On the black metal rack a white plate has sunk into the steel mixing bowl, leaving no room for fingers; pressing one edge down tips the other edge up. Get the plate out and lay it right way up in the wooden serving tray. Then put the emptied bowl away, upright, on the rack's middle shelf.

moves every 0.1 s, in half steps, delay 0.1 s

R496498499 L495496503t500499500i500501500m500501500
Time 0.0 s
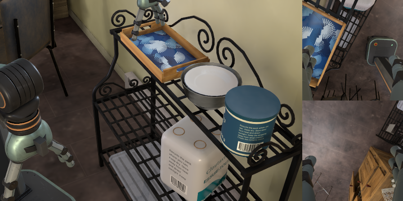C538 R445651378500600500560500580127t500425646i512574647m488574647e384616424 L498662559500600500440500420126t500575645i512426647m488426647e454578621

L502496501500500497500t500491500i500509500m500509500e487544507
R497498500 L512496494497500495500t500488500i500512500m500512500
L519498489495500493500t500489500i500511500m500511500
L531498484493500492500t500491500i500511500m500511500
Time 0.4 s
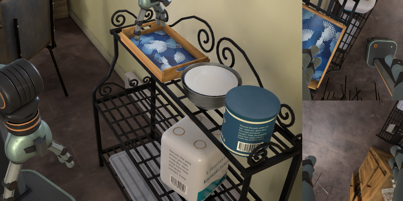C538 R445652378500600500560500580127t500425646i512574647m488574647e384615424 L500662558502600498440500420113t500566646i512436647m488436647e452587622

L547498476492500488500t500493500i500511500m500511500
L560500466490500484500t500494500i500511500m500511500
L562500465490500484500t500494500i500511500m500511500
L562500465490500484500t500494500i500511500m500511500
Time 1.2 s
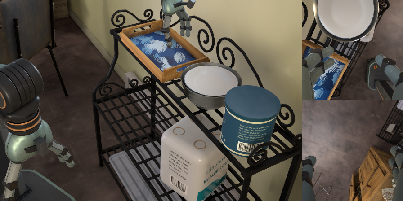C538 R445651378500600500560500580127t500425646i512574647m488574647e384615424 L526663545520597484439499420071t500549646i512461647m488461647e451620604

L564500464488500483500t500491500i500512500m500512500
L564498464488500483500t500491500i500513500m500513500
L563498466488498483500t500489500i500512500m500512500
L563500466489498481500t500488500i500506500m500506500
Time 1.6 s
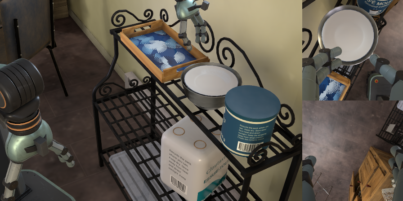C538 R445652378500600500560500580127t500425646i512574647m488574647e384615424 L540663537531592475439499421046t500538646i512475647m488475647e454626593

L562500468489500481500t500487499i500505499m500505499
L563500466488500483500t500487499
L563498466488500483500t500496499i500505499m500505499
L551498472490500487500t500490496i500511497m500511497
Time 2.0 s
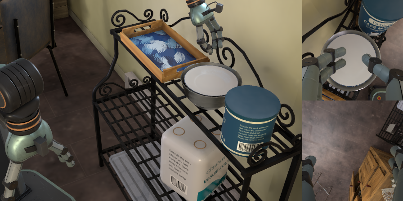C538 R445651378500600500560500580127t500425646i512574647m488574647e384616424 L554664530541585468439500420025t500523645i512481646m488481646e458628583

L535498479493500489500t500498500i500501500m500501500
L516498490t500490498i500504499m500504499
L502496497498500496500t500501502i500495502m500495502
L497496500t500499500i500501500m500501500
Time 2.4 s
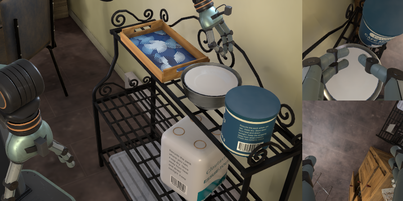C538 R445652378500600500560500580127t500425646i512574647m488574647e384616424 L562664526546581465439500420013t500517644i512486645m488486645e460627576

Lt500503502i500496501m500496501
hold
hold
hold
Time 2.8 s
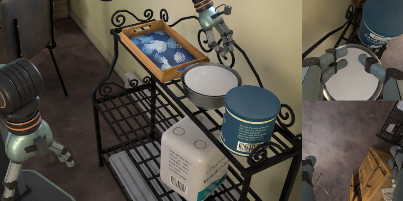C538 R445652378500600500560500580127t500425646i512574647m488574647e384616424 L561664526547581464439500421019t500519646i512483646m488483646e460627576

L494494501
L494492501
hold
hold
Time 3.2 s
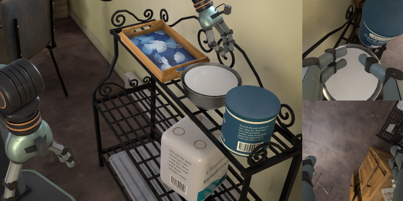C538 R445651378500600500560500580127t500425646i512574647m488574647e384616424 L561663526547581464439500421020t500519646i512482646m488482646e460627576

hold
R496500499 L497500500
R496510499e501508498 L496510499e502512494
R496526502e501524498 L496524499e502528494
R496538502e501536498 L496536499e502540494
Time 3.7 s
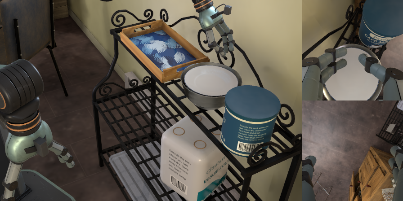C538 R445652378500600500560500580127t500425646i512574647m488574647e384616424 L561664526547581464439500421020t500519646i512482646m488482646e460628576

R497538500e502536497 L497536500e502540494
R497530500e502528497 L497528500e502532494
R497514500 L497512500e502518494
hold
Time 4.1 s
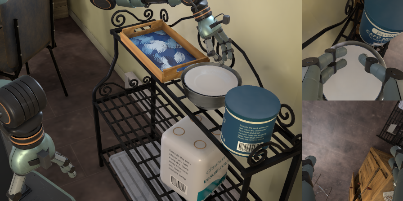C538 R445661378500600500560500580127t500425646i512574647m488574647e384625424 L561673526547581464439500421020t500519646i512482646m488482646e460637576

hold
hold
hold
L504522488503498502500
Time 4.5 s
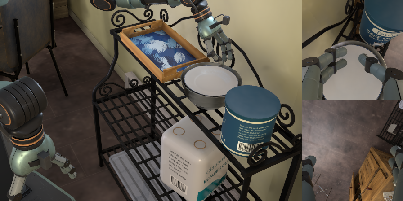C538 R445661378500600500560500580127t500425646i512574647m488574647e384625424 L561672526547581464439500421020t500519646i512482646m488482646e460637576

L513544477503498505500
L519562467505500507500
L522568466505500507500
R496498499 L514562473503500505500
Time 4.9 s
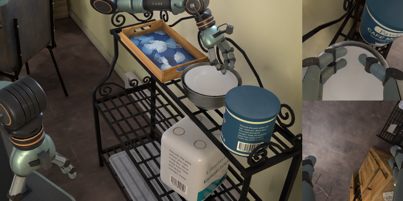C538 R445661378500600500560500580127t500425646i512574647m488574647e384625424 L565683521544584467440500420020t500519646i512482646m488482646e464635564

L504546485503500502500
L497540498
L493538502
L489536504
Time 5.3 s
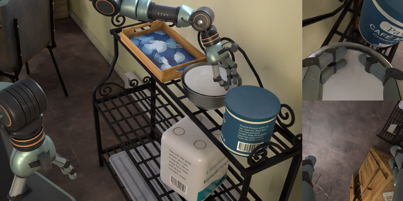C538 R445661378500600500560500580127t500425646i512574647m488574647e384625424 L567693518542585468440500420020t500519646i512482646m488482646e465632558

L485538506502500501500
L478550511505500507500m500499501
L477554512507498508500t500501500
L480534512505498507500
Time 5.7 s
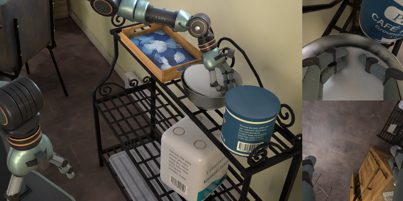C538 R444661378500600500561500580127t500425646i512574647m488574647e384625424 L564699520541586469439500420019t500519646i512482646m488483646e465633557

L472522516505500509500
L468508518508500509500
L466502517508500509500
L477500510
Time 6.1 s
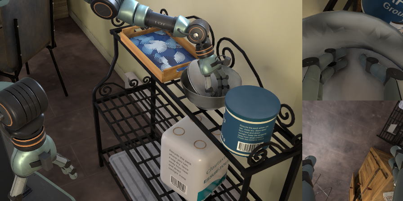C538 R446661378500600500560500580127t500425646i512574647m488574647e384625424 L560705522536589473440500420020t500519645i512482646m488482647e463635558

hold
hold
hold
L498476499499498502500t500501501
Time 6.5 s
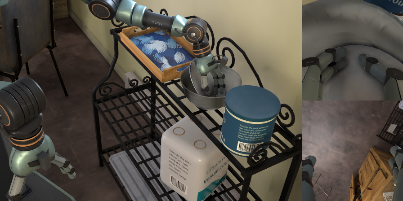C538 R445661378500600500560500580127t500425646i512574647m488574647e384625424 L558706523534590475440500420020t500519645i512482646m488482647e462637560

L501450498498494503500
L503436500492482504500
L497438500488472506500
L494442501485466506500
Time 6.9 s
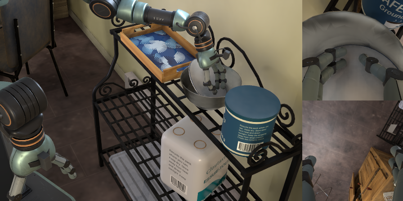C538 R445661378500600500560500580127t500425646i512574647m488574647e384625424 L558698523534591474445497417021t500520646i512482646m488482647e462636561

L493446502484466507500
L488452506484464507500
L484456510484464507500
L477460512484466507500
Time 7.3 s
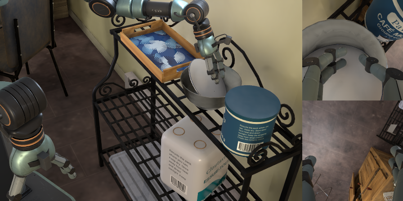C538 R445661378500600500560500580127t500425646i512574647m488574647e384625424 L557687524536589473467485407021t500520646i512482646m488482647e461638567

L475462516484466507500
L471466517484464507500
L471468517484464507500
L471470517484466507500
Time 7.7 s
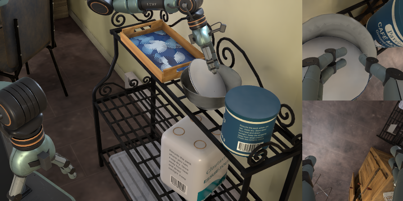C538 R445661378500600500560500580127t500425646i512574647m488574647e384625424 L553680527538588472493473404021t500520646i512482646m488482647e458639575

L469468519484464507500
L467468519484464507500
L468470518484466507500
L468474518484466507500
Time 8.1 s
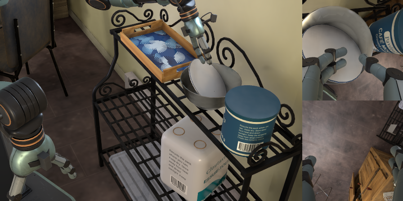C538 R445661378500600500560500580127t500425646i512574647m488574647e384625424 L547674531541587472518462409021t500520646i512482646m488482647e455639585

L471480517484464507500
L469486516484464507500
L469492516484466507500
L469498516484466507500
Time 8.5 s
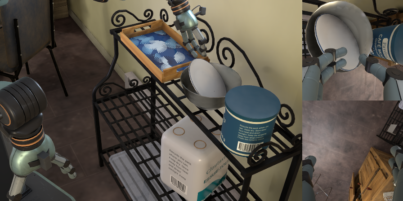C538 R445661378500600500560500580127t500425646i512574647m488574647e384625424 L541670534543586473542454422021t500520646i512482646m488482647e452637595

L469502516484464507500
L469508516484464507500
L470512515484466507500
L470514515484466507500
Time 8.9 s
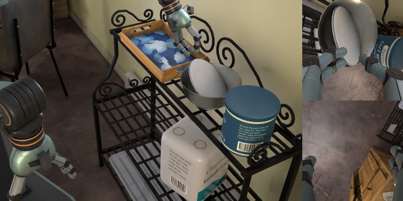C538 R445661378500600500560500580127t500425646i512574647m488574647e384625424 L535671538546585474564448443021t500520646i512482646m488482647e448632606

L472514513484466507500
L476516511487468507500
L480516509488474506500
L486510504493484502500
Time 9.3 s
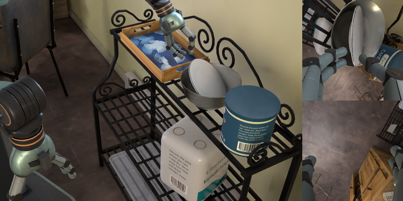C538 R445661378500600500560500580127t500425646i512574647m488574647e384625424 L531675540547585476577447464021t500520646i512482646m488482647e446630610

hold
hold
hold
L513510490504498498500
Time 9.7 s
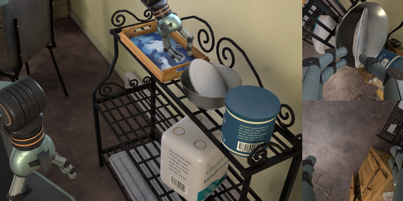C538 R445661378500600500560500580127t500425646i512574647m488574647e384625424 L529676541548585477580447471021t500520646i512482646m488482647e445630611

L529524480508496496500
L532532477508496496500
L527530483
L516526493501500498500
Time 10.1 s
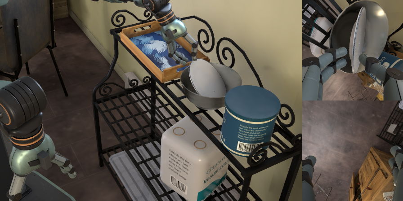C538 R445661378500600500560500580127t500425646i512574647m488574647e384625424 L534681538549585481579447470021t500520646i512482646m488482647e444641599

L510522498
L506516499
L504512498t500495500i500504501m500505500
L502508497t500494500m500506500
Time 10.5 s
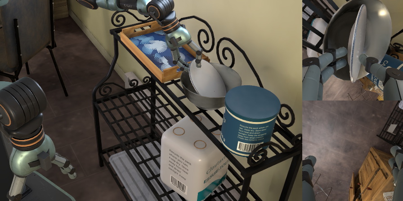C538 R445661378500600500560500580127t500425646i512574647m488574647e384625424 L538686537550585481579447470021t500520646i512482646m488482647e444644594

Lt500494500i500505500
L498500499t500494500i500506500m500506500
Lt500494500i500506500m500506500
L497498500t500494500i500506500m500503500
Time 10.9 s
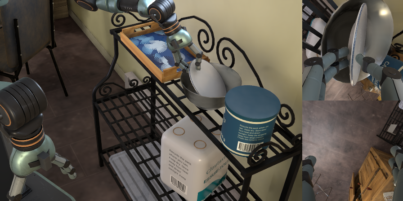C538 R445661378500600500560500580127t500425646i512574647m488574647e384625424 L538688536550585481579447470009t500513646i512487647m488487647e444645593

L498498499t500494499i500501499m500500499
L500500500t500494497i500505497m500506497
Lt500486492i500513494m500514494
L497498500t500479486i500520490m500521490
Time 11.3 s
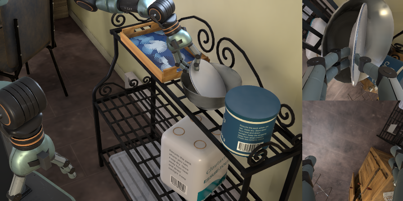C538 R445661378500600500560500580127t500425646i512574647m488574647e384625424 L538688536550585481579447470001t500507646i512490647m488489647e444645592

Lt500478486i500520490
L497492500t500478486m500520490
L497474500
L497454500
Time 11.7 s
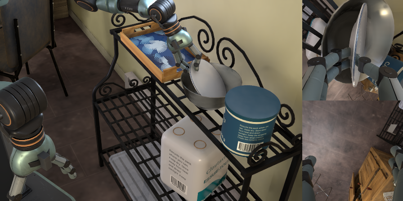C538 R445661378500600500560500580127t500425646i512574647m488574647e384625424 L539688536550585481579447470000t500506644i512492646m488492646e444645592

L498442503495504493500m500519491
L501442506492510488500
L502458510488516483500
L504474511483518479500
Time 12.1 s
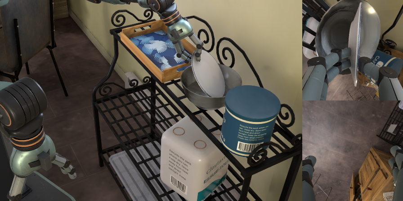C538 R445661378500600500560500580127t500425646i512574647m488574647e384625424 L539677537553581476575442468000t500507645i512492646m488492646e446640599

L506486512482518478500
L506488512482518475500
L506490512483518476500
L502492510483516479500
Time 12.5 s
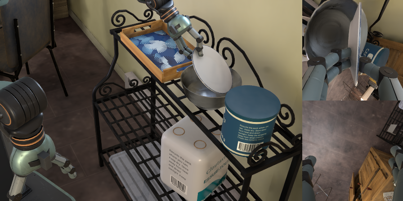C538 R445661378500600500560500580127t500425646i512574647m488574647e384625424 L541675539561568459560427468000t500507645i512492646m488492646e444630611

L501492506490508487500
hold
hold
L496494499498500499500
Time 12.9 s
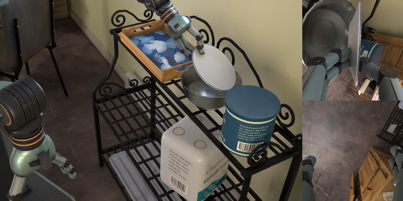C538 R445661378500600500560500580127t500425646i512574647m488574647e384625424 L542674540563562453553421469000t500507645i512492646m488492646e443626616

hold
hold
L496496502
hold
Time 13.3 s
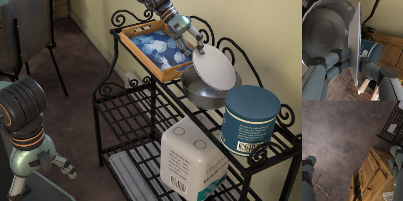C538 R445661378500600500560500580127t500425646i512574647m488574647e384625424 L542674540563561452553421469000t500507645i512492646m488492646e443626616

L495502506495504493500
L492510517488508486500
L487518528485508478500
L482520535483506473500
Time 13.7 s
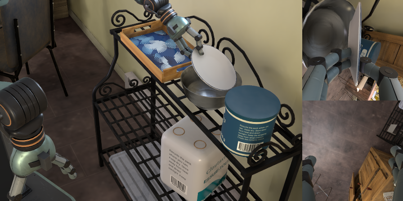C538 R445661378500600500560500580127t500425646i512574647m488574647e384625424 L542676542565555447547417471000t500507645i512492646m488492646e442624618

L484516536484500475500
L489508530489494481500
L486502514493496487500
L479500504493500489500
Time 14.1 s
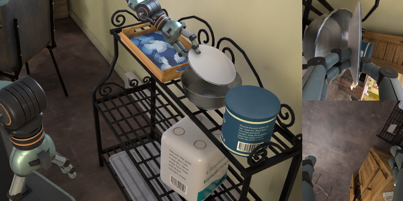C538 R445661378500600500560500580127t500425646i512574647m488574647e384625424 L540680548572540443535409479000t500508645i512492645m488492646e437624621

L478500502493500489500t500476485i500518492
L483500509493496489500
L478502518493490487500
L470504525494482482500
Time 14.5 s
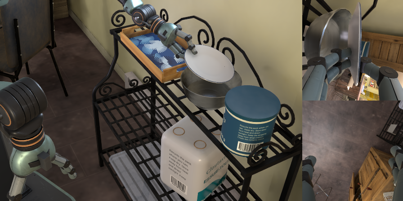C538 R445661378500600500560500580127t500425646i512574647m488574647e384625424 L538681550575532442528405484000t500508645i512492646m488492646e434625622

L462506528494476482500
L456508529494472482500
L453508527495468483500
L454508525497466488500
